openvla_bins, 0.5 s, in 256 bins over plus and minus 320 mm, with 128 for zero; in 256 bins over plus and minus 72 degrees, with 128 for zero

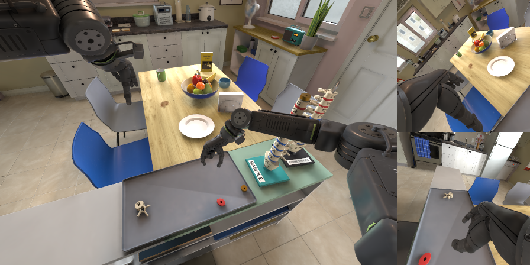R 48 116 586, -1 94 33, -97 -9 21, 26, tips 13 13 104, 13 66 105, 5 37 62, -8 34 55, -18 32 49. L -189 -115 443, 0 72 70, 14 69 -71, 81, tips 13 10 103, 18 -89 104, 3 -90 105, -11 -90 102, -24 -88 86. Base. Head -8 44. Camera 661, 0 -72 -70

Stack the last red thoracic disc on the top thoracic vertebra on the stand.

137 159 138 125 88 95 82 128 128 128 128 128 128 128 128 128 128 128 128 128 128 128 128 128 128 128 128 128 255 128 128 128 128 128 128 128 128 128 128 128 128 128 128 128 128 128 128 128 128
